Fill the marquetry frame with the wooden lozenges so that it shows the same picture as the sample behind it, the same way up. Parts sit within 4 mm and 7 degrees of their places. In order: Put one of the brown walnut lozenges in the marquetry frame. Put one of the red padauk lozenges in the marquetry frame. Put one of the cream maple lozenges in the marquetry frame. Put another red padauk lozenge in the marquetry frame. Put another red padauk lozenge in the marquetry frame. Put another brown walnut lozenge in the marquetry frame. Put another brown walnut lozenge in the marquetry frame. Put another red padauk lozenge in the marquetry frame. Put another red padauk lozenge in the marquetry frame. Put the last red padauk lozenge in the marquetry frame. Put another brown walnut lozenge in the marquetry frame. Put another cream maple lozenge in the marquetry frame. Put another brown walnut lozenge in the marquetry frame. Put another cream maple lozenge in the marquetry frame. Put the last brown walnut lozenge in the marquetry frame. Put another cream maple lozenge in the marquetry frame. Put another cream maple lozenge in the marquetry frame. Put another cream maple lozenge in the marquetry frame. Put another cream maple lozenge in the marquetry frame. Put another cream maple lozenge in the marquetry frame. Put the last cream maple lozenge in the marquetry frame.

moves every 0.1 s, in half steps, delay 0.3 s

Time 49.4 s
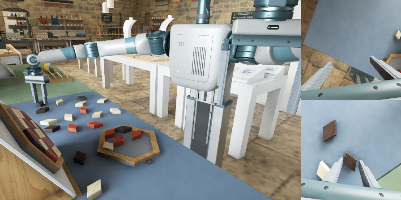C519 R333610539500600500402500518053e413530567 L558538349500600500405500530128e638498354

R502486502
R504464499
R520442488500496500500
R547428466500486500500
R578432444500476500500
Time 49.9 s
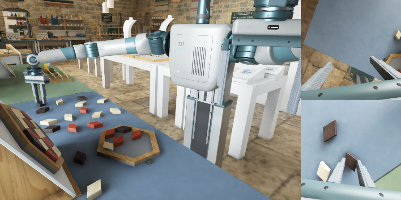C519 R333610539500600500402500518038e413530567 L558538349500600500405500530128e638498354

R599450426500470500500
R610470418500468500500
R615486413498466498500
R617494413498466498500
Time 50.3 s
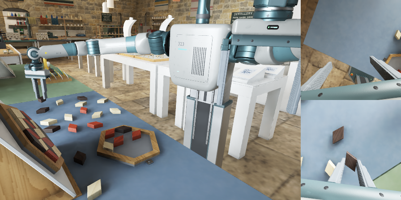C519 R339600535500600500401500512038e415526574 L558538349500600500405500530128e638498354

R619498413500466498500
R619498411500468498500e497496496
R619498411500468498500
R619498411500468498500
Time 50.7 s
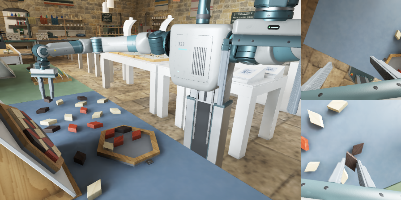C519 R356597521499600500400499494038e418524581 L558538349500600500405500530128e638498354

R619498411499466496500
R619498411499466496500
R617498411498468498500
R617498411498468498500
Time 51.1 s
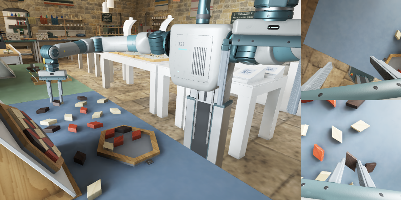C519 R375597507499600501403499476038e418523581 L558538349500600500405500530128e638498354

R617498413500468498500
R617498413500466498500
R615500413500466498500e474518421
R615498413500468498500
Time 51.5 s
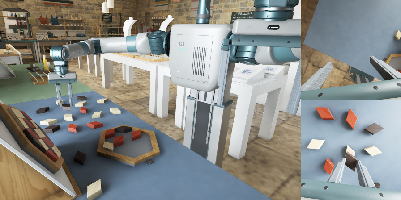C519 R394597492499600500409499458038e415526575 L558538349500600500405500530128e638498354

R615498413500468498500
R615498413500468498500
R615498413500468500500
R615498413500468500500
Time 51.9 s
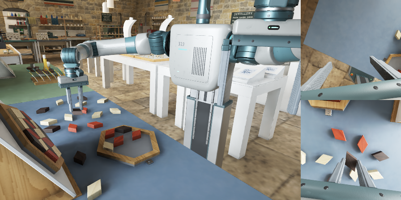C519 R410597480500600500418500443038e411529563 L558538349500600500405500530128e638498354

R615498415500468500500
R615500415500468498500
R615502415500468498500e507520363
R611506416498468498500
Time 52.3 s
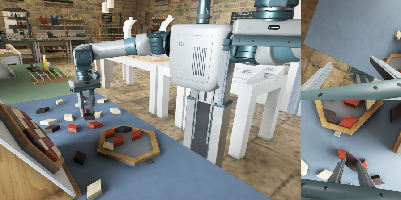C519 R431597463500600500431500428038e408533545 L558538349500600500405500530128e638498354

R606510421498466500500
R592516431498468500500
R572520447500474500500
R549520465500482498500
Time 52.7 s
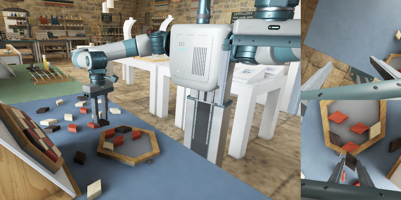C519 R450597449500600500445500416038e409537523 L558538349500600500405500530128e638498354

R526514483
hold
R502500502498498500500
hold
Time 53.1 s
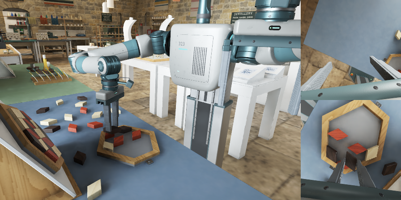C519 R463600439500600501459500409038e413541506 L558538348500600500405500530128e638498354

hold
R501504504
R499510506500498500500
R499518506
